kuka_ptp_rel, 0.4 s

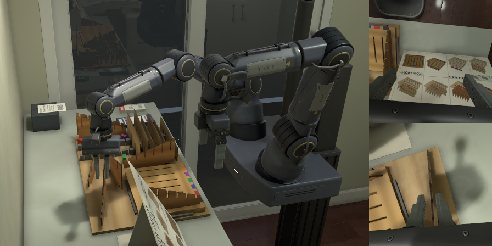R joints -27 74 -13 34 4 73 124, 641 78 146, 4 20 -98, 98 -21 0, 17. L joints 3 3 0 91 -20 85 -2, 388 332 346, 0 0 -100, 0 100 0, 110. Torso joints 589. Base. Camera 780 1313 987, -27 -84 -47, -96 29 4

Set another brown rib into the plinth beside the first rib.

R: PTP_REL {A1 1.31, A2 3.09, A3 0.11, A4 2.70, A5 0.21, A6 -5.94, A7 -1.03}
